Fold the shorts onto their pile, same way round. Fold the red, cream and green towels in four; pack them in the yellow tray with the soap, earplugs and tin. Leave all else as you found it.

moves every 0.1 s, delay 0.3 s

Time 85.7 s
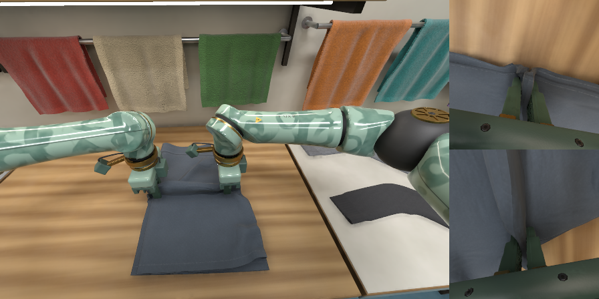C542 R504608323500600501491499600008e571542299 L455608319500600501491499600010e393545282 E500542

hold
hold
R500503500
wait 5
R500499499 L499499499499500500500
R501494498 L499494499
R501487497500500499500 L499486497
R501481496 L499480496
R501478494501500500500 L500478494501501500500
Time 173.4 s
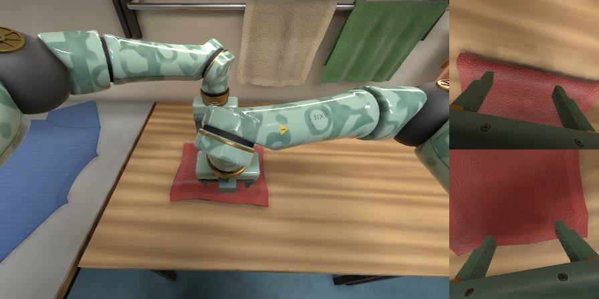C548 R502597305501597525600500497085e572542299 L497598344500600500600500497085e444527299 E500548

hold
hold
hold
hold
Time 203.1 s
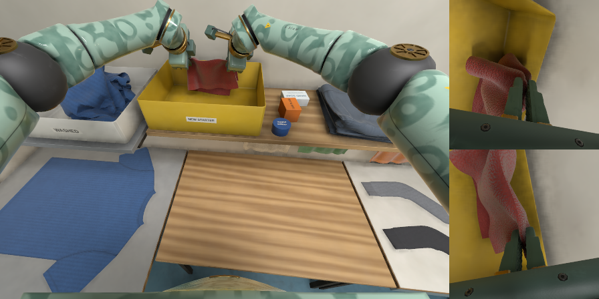C548 R507566407480564575505425566008e560532307 L469566411506567574506426567007e432530306 E500548

hold
R500499500 L500499500
R500499502 L500499502
R500500504 L501500504
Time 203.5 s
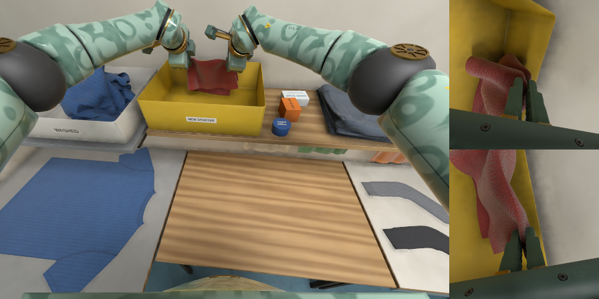C548 R507566407480564575505425566008e560532307 L469566411506567574506426567007e431530306 E500548

R500500506 L501501506
R501501507 L501502506502500500500
R501502505 L501502504
R500504502 L500503502
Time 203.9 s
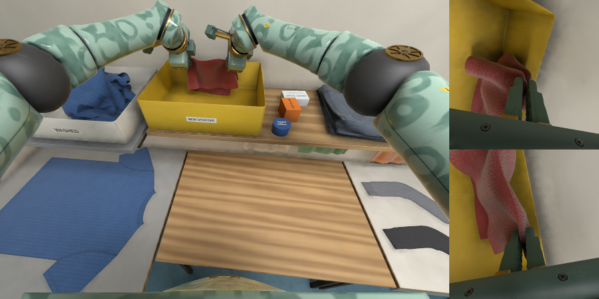C548 R507566409480564575505425566008e557533307 L469566412506567574506426567007e434531307 E500548

R500505500 L500505501
R500506500 L500507500
R500508500 L500507500
R500508500 L500508500
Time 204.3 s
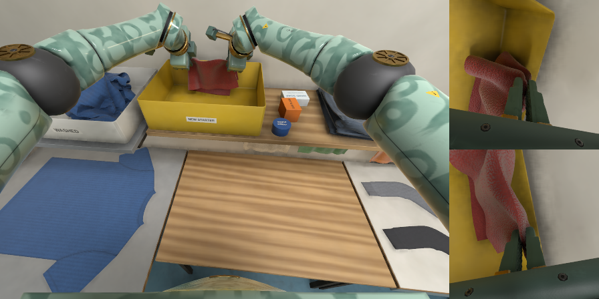C548 R507568411480564575505425566008e555534307 L469568414506566574506425566007e436532307 E500548

R500506499 L500507500
R500504499 L500505499
R500502499
hold
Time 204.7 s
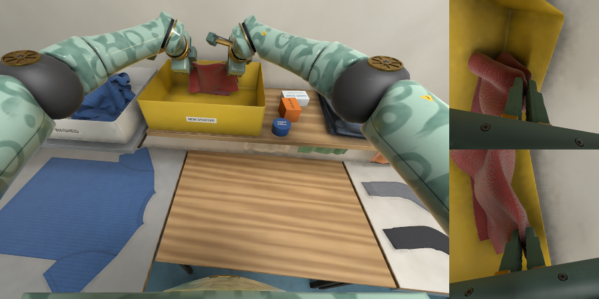C548 R507571411481564575505425566008e555536307 L469571414506566574506425566007e436534307 E500548

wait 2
R500496501 L500496501
R500493501 L500492502
R500489502 L501488502501500499500
R500487502501501500500 L501487502
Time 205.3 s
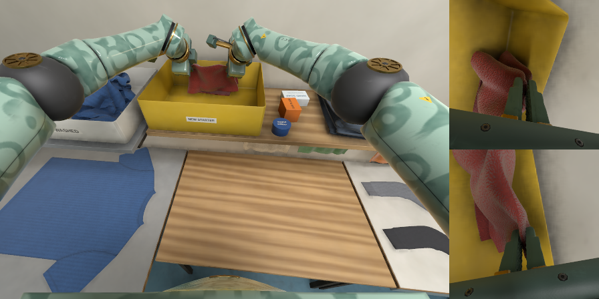C548 R507572411481564575505425566008e555536307 L469572414506566574506425566007e436534307 E500548

R500487501502501500500 L500487502
R500489500 L500488501
R500494498 L500493499
R500498496499500500500 L500498495500500500500
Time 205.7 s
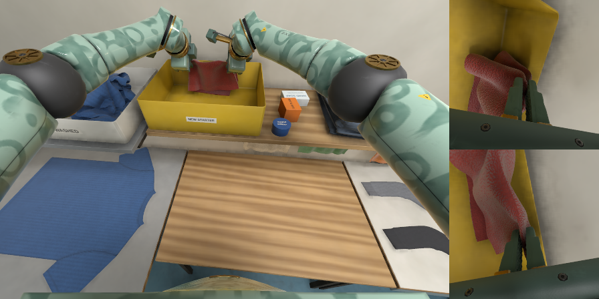C548 R507568412481563575506424565008e553534307 L469568415507566575506425566007e438533307 E500548

R500503491498500500500 L499503490499500500500
R499505486498500500500 L498505487498500500500
R499506483498500500500 L498506485497500500500
R499506484497500500500 L499506484497500500500
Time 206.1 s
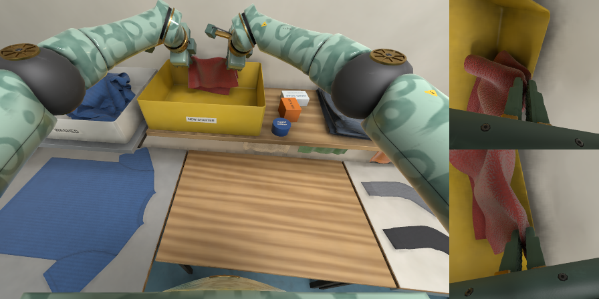C548 R507566411481564575506425566008e555533307 L469566414507567574506425566007e435531307 E500548

R500508485495500501500 L499507485496500501500
R499508486495500501500 L499508486495500501500
R499508487494500500500 L499508487495500500500
R499508488494499500500 L499508488494500500500
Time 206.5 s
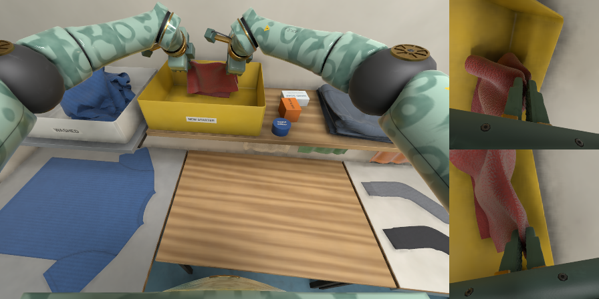C548 R507569404481567572506428569008e562532308 L469569408506570571506429570007e428530306 E500548

R499509487494499501500 L499509487494500501500
R500509487494500501500 L500509487494500501500
R499509487493500500500 L499509487493500500500
R499509487493500500500 L499509487493500500500
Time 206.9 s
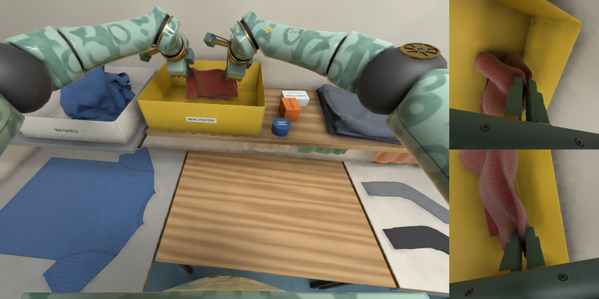C548 R506572399480572566506433574008e564532308 L468572403506576565506435575007e426530305 E500548

R498509487492500501500 L498510487492500501500
R499510487492500501500 L499510487491500501500
R500509489492500500500 L500508489492500501500
R500507490493500500500 L500507490493500501500
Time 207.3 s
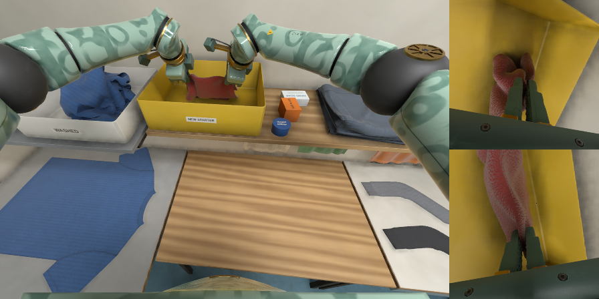C548 R506577394479578559507441580008e565532308 L468576397505581558507442581007e425530305 E500548

R499505492494500500500 L499506492494500500500
R499504494496500501500 L499504495496500500500
L500502497
R501500499499500500500 L500500498
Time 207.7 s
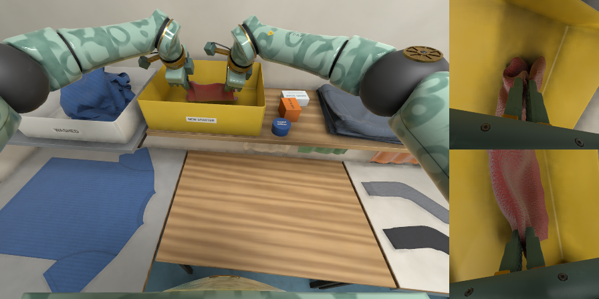C548 R505580390479584551507450586007e565533308 L468580393504587549507451587007e426530305 E500548

L500499499499500500500
hold
hold
R499498497499500500500 L500499496498500501500
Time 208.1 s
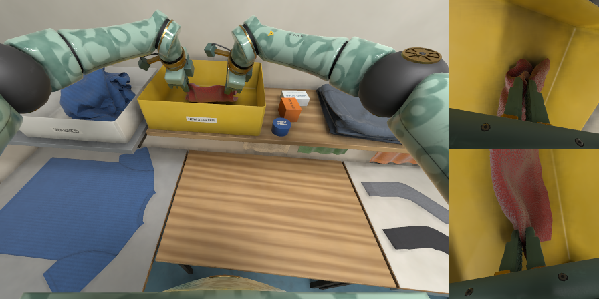C548 R505581389478585549507452587007e565533308 L467581392504588547508453588007e426530305 E500548

R499498493498500500500 L500499493497500501500
R500498489496500500500 L500498489496500501500
R500498486494500501500 L499498487495500501500
R499498485493500501500 L498498485494500501500
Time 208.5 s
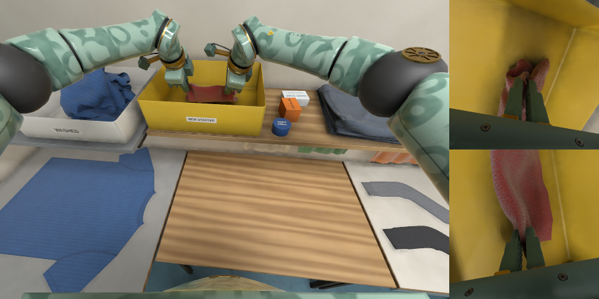C548 R505581388479585548507452588007e565532307 L467581391504589546508454589007e426529305 E500548

R499499485493500500500 L498500485493500501500
R499501485491500500500 L498501485491500501500
R499502486490500501500 L499502485489500501500
R499502488491500501500 L500502487490500501500
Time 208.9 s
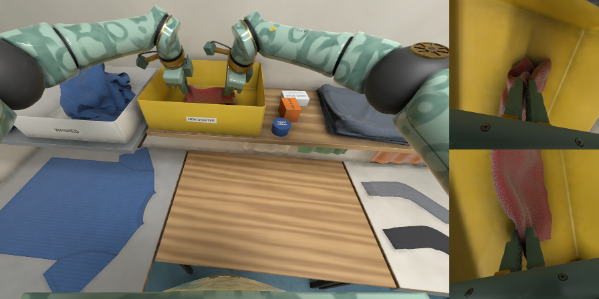C548 R505580383478588541508460591007e566531307 L467580386503592539508460591007e425527305 E500548

R500502491494500501500 L500502491493500501500
R500501495496500500500
hold
hold
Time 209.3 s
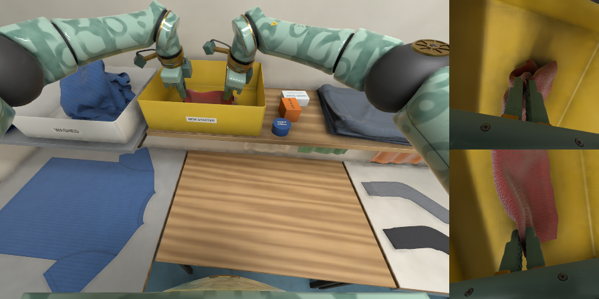C548 R504581378477593530508471595007e566531307 L467581381502596527509473596007e427527305 E500548

hold
hold
R501502499 L500501499
R501504499501500500500 L500504499
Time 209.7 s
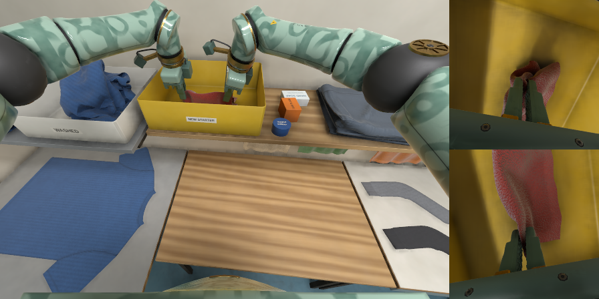C548 R504582377477593528508473596007e565531307 L467582380502597526509474596007e427527305 E500548

R501506500 L500506500500500500500
R500507502 L500507501501500499500
R501508503501500500500 L500508502
R500508503502499500500 L500508503501500500500
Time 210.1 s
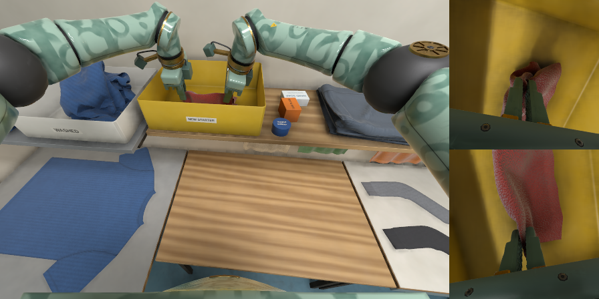C548 R504583377477593529508472596007e566531307 L467583381502597526509474596007e427527305 E500548

R501507504504500500500 L500507504504500500500
R501506506507500500500 L500506505507500499500
R501506507508500499500 L501506507508500499500
R500505508508500499500 L501505508508500499500
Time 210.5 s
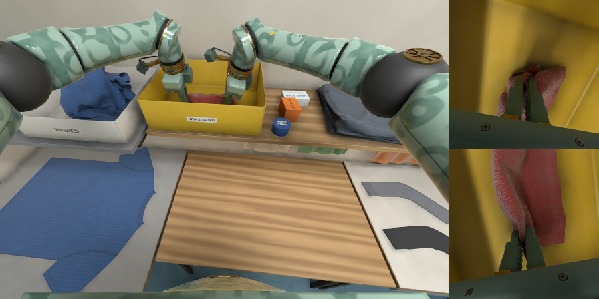C548 R505587379477592532508469595007e566534308 L467587382502596529509471595007e426530305 E500548

R500503507507500500500 L501504507507500499500
R501502505505500500500 L500503505505500500500
R501501502503500500500
L500501501
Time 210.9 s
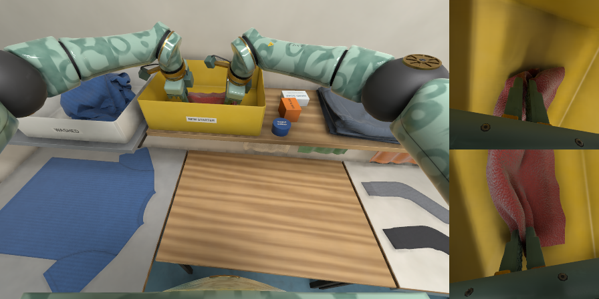C548 R505589382478588542507459591007e568535308 L467589385504592540508460591007e423532305 E500548

hold
R500500501
hold
hold
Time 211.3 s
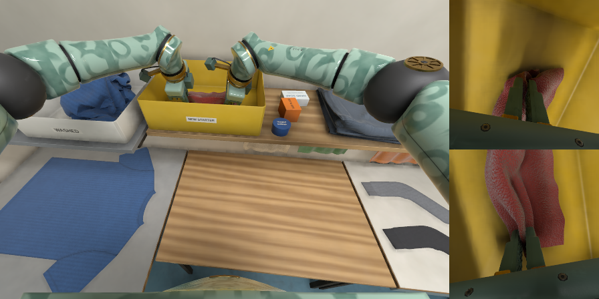C548 R505589383478587544507457590007e568536308 L467589386503591541508459591007e423532305 E500548

R500497500501500500500 L500497501501500499500
R500493501 L500493501
R500489502502500499500 L500489502502499500500
R500485503 L501485503503499500500
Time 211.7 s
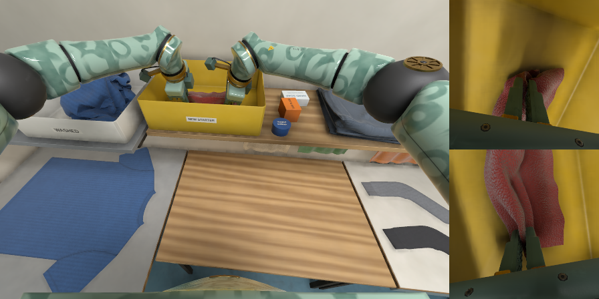C548 R505589383478587544507456590007e568536308 L467589386504591542508458591007e423532305 E500548

R500482504503500500500 L501482504504500500500
R500481505503500500500 L501480505504500500500
R501481506504500499500 L501481507504500499500e501489498
R501481507504500499500 L501481508505500499500
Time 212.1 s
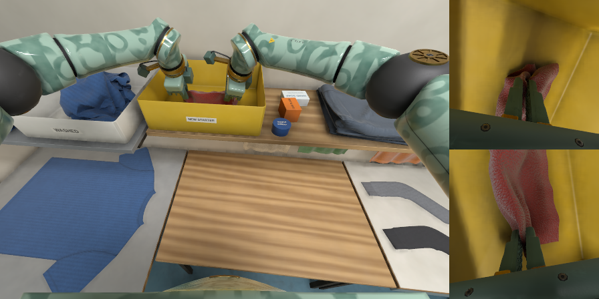C548 R505583384478586546507454589007e568533307 L467583387504589544508455589007e422530304 E500548

R501481510506500500500 L501481510507500499500
R500481512509500500500 L501480512509500499500
R501481514510500499500 L501480514510500499500
R501481515510500499500 L502481516510500499500
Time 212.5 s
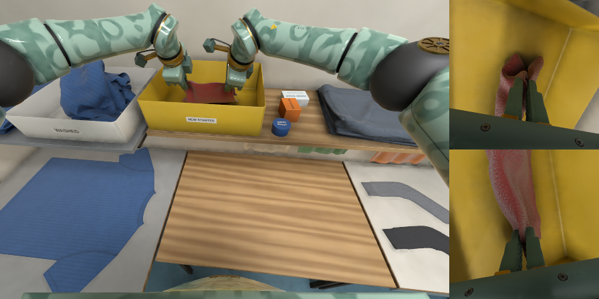C548 R505575388479583551507449586007e567529307 L468575391505586551507449586007e423526304 E500548

R501482517510500499500 L502483517510500499500
R501485518511500500500 L502485518511500499500
R501489518511500500500 L502489518511500499500
R502493518510500499500 L502493518510500499500
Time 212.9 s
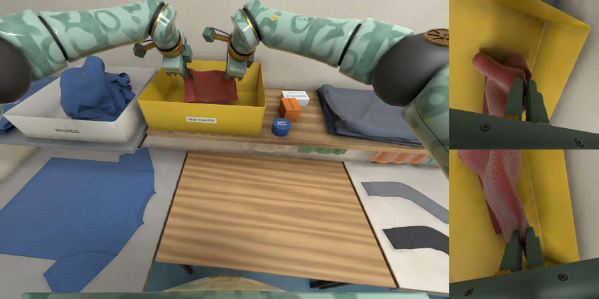C548 R506568395480575563506437578007e566527307 L468568398506578562506438578007e424525304 E500548

R502496519509500499500 L502496519510500499500
R501498519509500500500 L501498519509499499500
R501500520510500500500 L502500520509500499500
R502501520509500499500 L502501520509500499500
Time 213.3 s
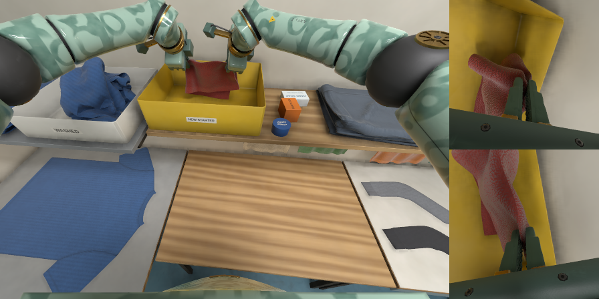C548 R507564403481566572505427568007e564529307 L469564406507569572506427569007e426527305 E500548

R501502519508500499500 L502503518509500499500
R501503516507501500500 L501503516508500499500
R500503512506500500500 L501503512506500500500
R501502508504500500500 L501501508504500500500
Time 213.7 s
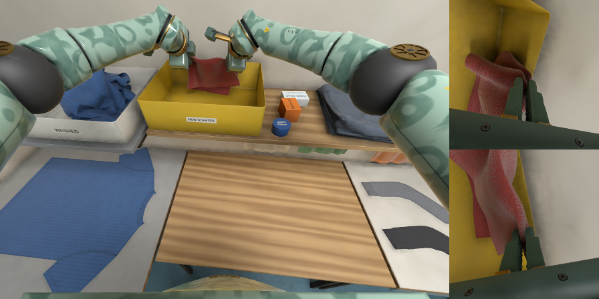C548 R507565411481557580504419559007e559533307 L469565414507560580505420560007e431532306 E500548

R501501504 L501501504
R501499501502500500500
hold
hold
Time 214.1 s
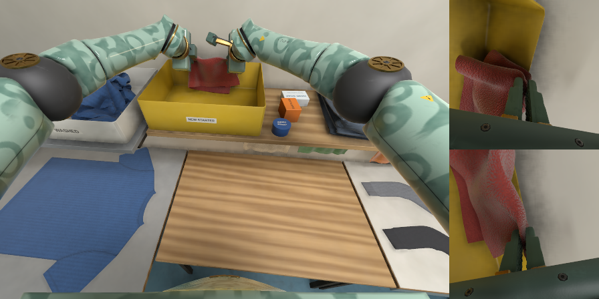C548 R508567415482553583504416555007e555536307 L470567418508556583505417555007e435535307 E500548

hold
L500499500501500500500
R500500499500500500500 L500499499
R500500497499500500500 L500500497500500500500
R500501494498500500500 L500501494499500500500
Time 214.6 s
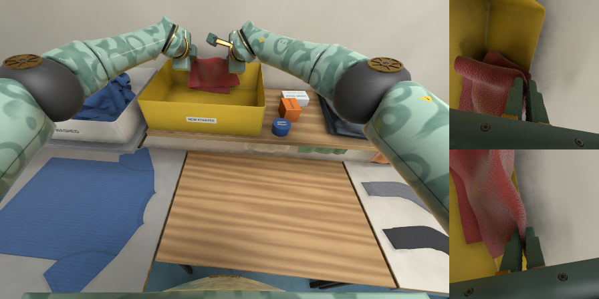C548 R508567415481552583504416554007e556536307 L470567418508555583505417555007e435535307 E500548

R501502491497500501500 L501502491498500500500
R501504489496500501500 L502504489496500501500
R501505488496500500500 L501505488495500501500
R502507487495500500500 L501507487495500501500
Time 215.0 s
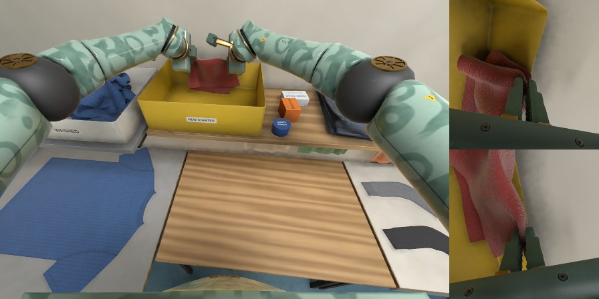C548 R508568413481555581505418556007e558535308 L470567416507557582505418557007e433534307 E500548

R501508487494500500500 L501508488495500500500
R500509488494500501500 L500509489495500500500
R500510489494500501500 L500510489495500501500
R500512490494500500500e503505500 L500511490494500501500
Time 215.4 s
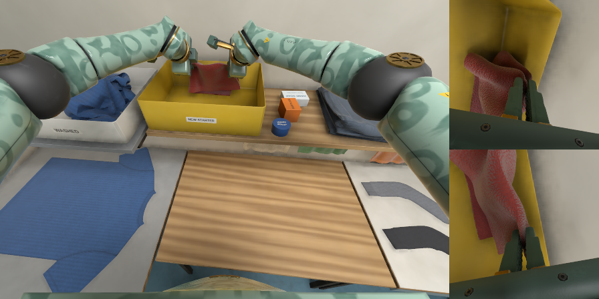C548 R508570408481560577505422562007e562534308 L470571411507563577506422563007e430533306 E500548

R500512490494500500500e503507500 L500511490494500500500
R500511490494500500500e501504501 L500511490494500500500
R500511490494500501500 L500511490493500501500
R499512490493500501500 L500511490493500501500
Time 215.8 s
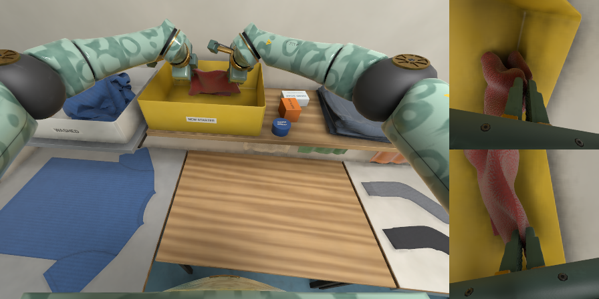C548 R508575404480567572506427569007e564536308 L470575407506569572506428569007e429533306 E500548

R499512490492500500500 L500513489492500501500
R499511490493500500500 L499512490492500501500
R499511490493500501500 L498511490493500501500
R500511489493500501500 L499511489493500501500
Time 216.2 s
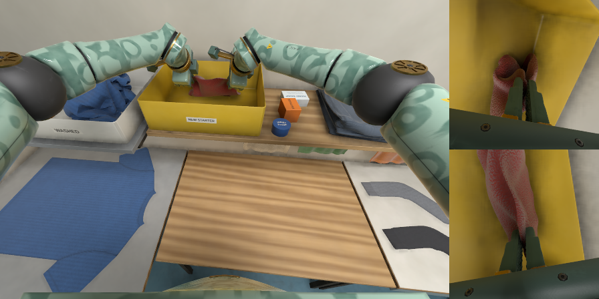C548 R508581400480573565506435575007e564537308 L470581403505576565507435575007e429534306 E500548

R499509488493500500500 L499510488493500500500
R499508487493500500500 L499508487493500500500
R499507486494500500500 L498507486493500501500
R500506485494500500500 L498506485493500501500
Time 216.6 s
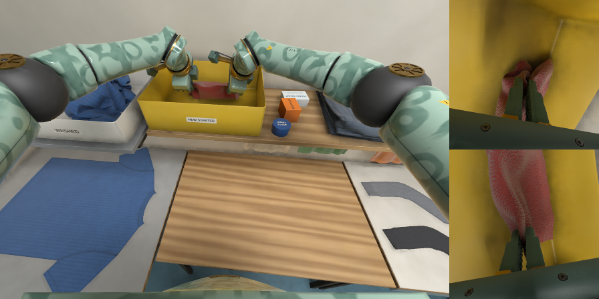C548 R508586396479579558507442581007e564538308 L470585399505582557507442581006e429535306 E500548

R500504485493500501500 L499504485493500501500
R500501486493500501500 L499501486493500501500
R499500487494500500500 L499500487494500501500
R499500489495500500500 L499500489495500500500
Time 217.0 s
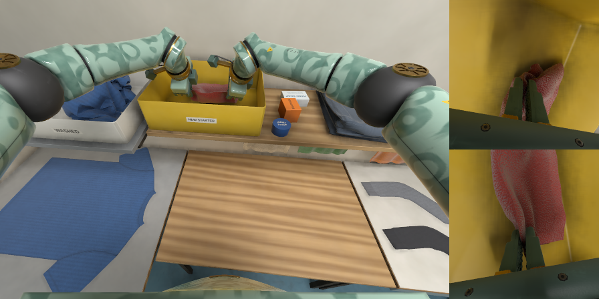C548 R507588390479584551507450586007e566538308 L469588393504587549508450586006e427534306 E500548

R499500491496500500500 L499500491496500500500
R499499494 L500500494
L500500497
R501500499499500500500
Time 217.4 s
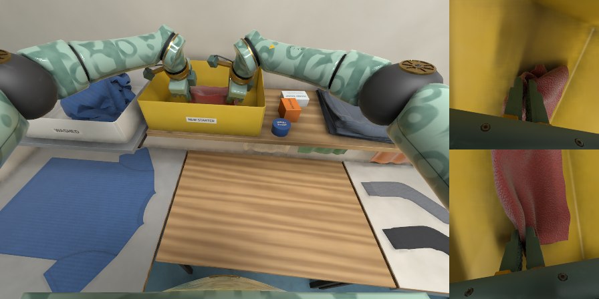C548 R507588386478587545508456589007e567537308 L469588389504590543508456590006e426533306 E500548

R500500499 L500499499499499500500
hold
hold
L500500499
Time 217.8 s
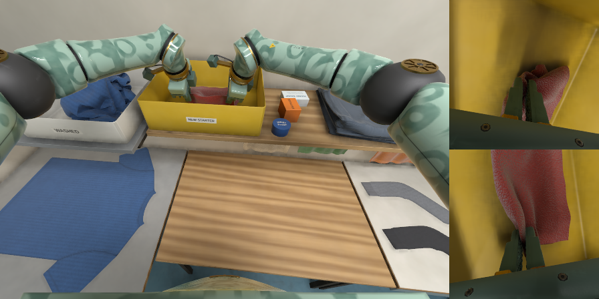C548 R507588385478587544508457590007e567537308 L469588388504590543508457590006e426532306 E500548

R500500499500500500533 L500500499500500500534
hold
hold
hold
hold
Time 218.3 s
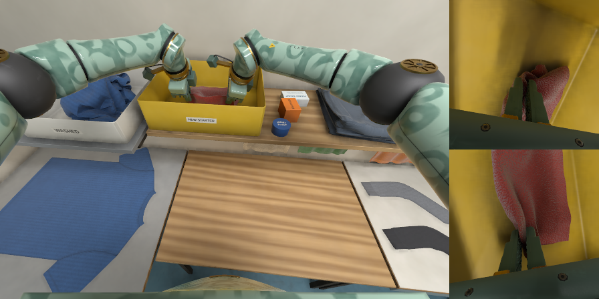C548 R507589385478587544508457590037e567537308 L469588388504590543507457590034e426532306 E500548

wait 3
R500498498498500500500 L500498497498501500500
R500496496496500501500 L500497495496501501500
R500494493494499501500 L499495493493500501500
R500492490491499501500 L499493490490500501500
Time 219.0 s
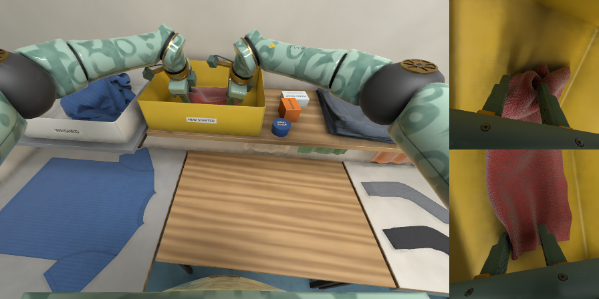C548 R507589385478587543508457590040e567537308 L469588388504591542507458590040e426532306 E500548

R500490487491500501500 L499491487490500501500
R499489485492500501500 L499490485492500501500
R499489484493500500500 L498489483493500501500
R499489484494500500500 L498488484494500501500
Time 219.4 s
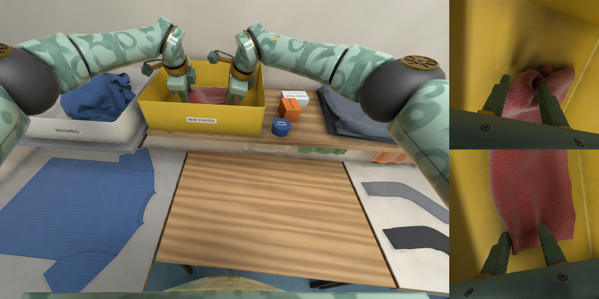C548 R506586382477591534508467594040e566534308 L468586385503595532508468594040e429530306 E500548

R500488487496500500500 L499487487496500500500
R500487490 L500486490
R500485493 L499484493
R500483494501500500500 L499484494501500500500
